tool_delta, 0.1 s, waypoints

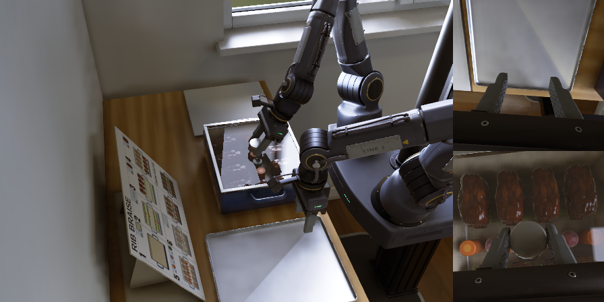R 87 959 1041, -48 87 -7, -20 -3 98, 43. L 187 893 717, 0 100 0, -21 0 98, 53. Base. Camera 1946, 0 68 73, 100 0 0

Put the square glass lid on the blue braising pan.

R495501507503497501487 L500501500500500500500 B501501500
